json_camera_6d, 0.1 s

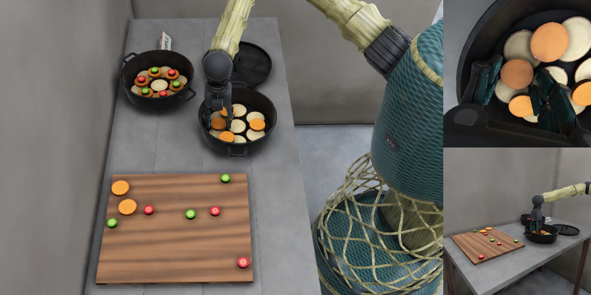R -10 -91 1541, 1 63 78, 100 2 -2, 56. Base. Camera 1993, 0 -63 -78
{"arm": {"position": [-0.010, -0.091, 1.541], "rotation": [0.028, -0.777, 0.629, 1.000, 0.017, -0.023], "gripper": 0.056}, "base": [0.000, 0.000, 0.000]}

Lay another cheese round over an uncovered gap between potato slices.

{"arm": {"position": [-0.012, -0.108, 1.517], "rotation": [0.027, -0.777, 0.629, 1.000, 0.018, -0.021], "gripper": 0.056}, "base": [0.000, 0.000, 0.000]}
